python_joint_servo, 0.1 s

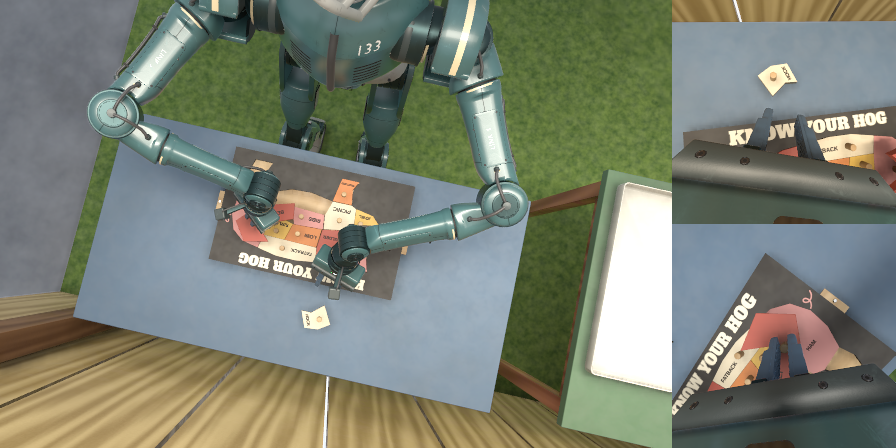R joints 91 29 -110 110 -112 82 126, 444 -131 91, 25 -21 -94, -65 -76 0, 12. L joints 78 32 -96 96 -129 59 58, 561 82 92, 51 -17 -84, -31 -95 0, 32. Torso joints 462. Base. Camera 500 84 1245, -8 -1 -100, -23 97 1
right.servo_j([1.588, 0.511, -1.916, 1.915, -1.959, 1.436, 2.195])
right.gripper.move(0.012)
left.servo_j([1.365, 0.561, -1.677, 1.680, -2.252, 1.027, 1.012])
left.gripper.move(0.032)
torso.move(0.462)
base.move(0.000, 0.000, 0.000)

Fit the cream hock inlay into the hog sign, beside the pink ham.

right.servo_j([1.558, 0.417, -1.885, 1.925, -1.912, 1.530, 2.451])
right.gripper.move(0.006)
left.servo_j([1.371, 0.493, -1.675, 1.542, -2.241, 1.021, 1.024])
